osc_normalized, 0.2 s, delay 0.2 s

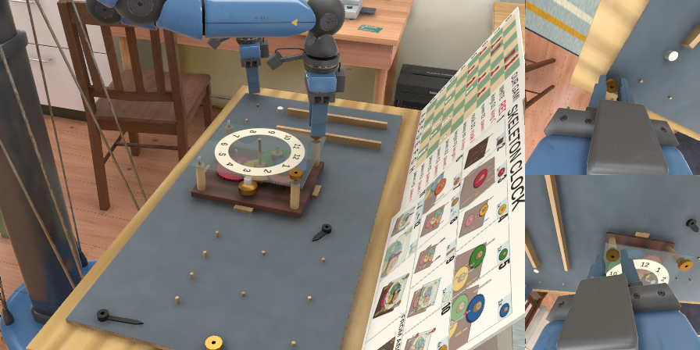R 608 32 119, 0 -1 -100, 34 -94 1, 31. L 374 324 40, 9 3 -100, 34 -94 0, 24. Base. Camera 822 -965 685, -26 79 -56, 95 31 0

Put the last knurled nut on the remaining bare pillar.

[-0.002, -0.031, 0.054, 0.002, -0.002, -0.028, 0.22, 0.008, -0.035, 0.048, 0.002, -0.003, -0.055, 1.00, 0.000, 0.000, 0.000]
